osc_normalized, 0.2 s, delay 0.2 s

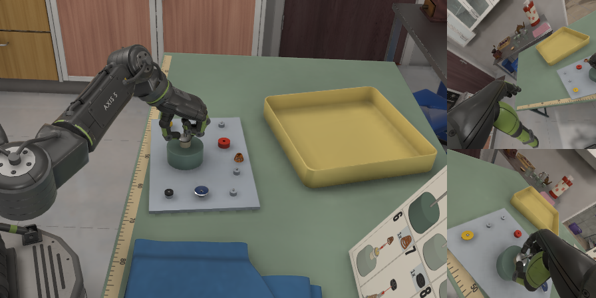R 506 -272 61, 1 1 -100, 100 1 1, 9, tips 18 29 107, 18 62 108, 6 44 66, -10 41 61, -21 40 56. L 425 36 321, 0 0 -100, -100 0 0, 96, tips 15 12 123, 21 -106 124, 4 -106 125, -13 -107 122, -28 -104 102. Base. Camera 242 -1106 674, 31 75 -59, 93 -36 4

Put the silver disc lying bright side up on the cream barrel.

[0.000, 0.000, 0.000, 0.000, 0.000, 0.000, 0.63, -0.005, -0.050, -0.001, -0.004, 0.051, -0.002, 0.000, 0.000, 0.000, 0.000, 0.000, 0.000, 0.000, 0.000, 0.000, 0.003, -0.001, -0.001, 0.000, 0.000, 0.000, -1.00, 0.000, 0.000, 0.000, 0.000, 0.000, 0.000, 0.000, 0.000, 0.000, 0.000, 0.000, 0.000, 0.000, 0.000, 0.000, 0.000, 0.000, 0.000]
